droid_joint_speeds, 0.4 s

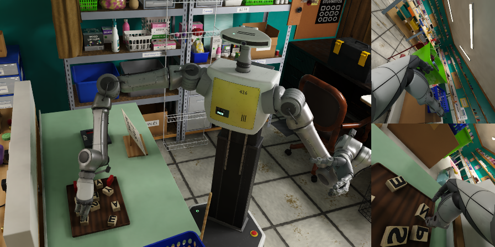R joints 66 67 -106 86 33 -10 47, 713 -406 64, 16 -18 -97, 81 59 2, 31, tips 13 18 134, 17 83 136, 7 47 80, -11 43 72. L joints -4 36 50 128 -109 60 -88, 484 438 468, 74 -67 12, -67 -70 24, 104, tips 9 10 133, 25 -112 135, 6 -113 135, -11 -113 131. Torso joints 789. Base. Camera 1507 389 1199, -77 -35 -53, -44 90 6

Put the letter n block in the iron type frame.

[-0.07, -0.03, 0.05, -0.04, -0.04, 0.01, -0.01, 0.70, 0.000, 0.000, 0.000, 0.000, 0.000, 0.000, 0.000, 0.000, 0.000, 0.000, 0.000, 0.000, 0.00, 0.00, 0.00, 0.00, 0.00, 0.00, 0.00, 0.00, 0.000, 0.000, 0.000, 0.000, 0.000, 0.000, 0.000, 0.000, 0.000, 0.000, 0.000, 0.000, 0.000, 0.000, 0.000, 0.000]
